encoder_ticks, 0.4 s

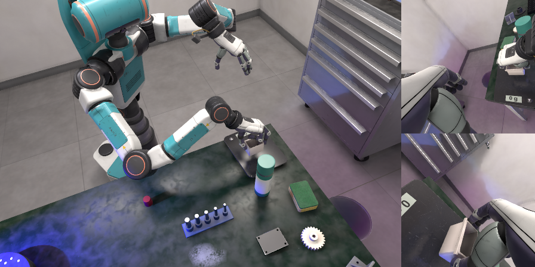R joints 64 29 -45 99 40 -78 3, 657 -89 840, 24 -17 -95, 76 65 8, 56, tips 15 10 123, 24 80 123, 7 82 123, -8 28 65, -17 31 57. L joints 96 29 -54 116 62 -115 69, 517 63 1031, 0 0 -100, -100 0 0, 93, tips 15 10 122, 21 -103 119, 4 -105 123, -13 -106 119, -28 -102 98. Torso joints 256. Camera 804 -720 1660, -33 56 -76, 91 41 -9
2780,2375,1533,3175,2501,1166,2076,56,15,10,123,24,80,123,7,82,123,-8,28,65,-17,31,57,3137,2379,1438,3370,2752,737,2835,93,15,10,122,21,-103,119,4,-105,123,-13,-106,119,-28,-102,98,256

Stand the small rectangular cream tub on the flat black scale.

2752,2347,1511,3149,2447,1204,2098,41,14,25,120,23,71,122,7,73,122,-8,29,63,-16,31,58,3137,2380,1438,3370,2752,737,2835,93,15,10,122,21,-103,119,4,-105,123,-13,-106,119,-28,-102,98,256
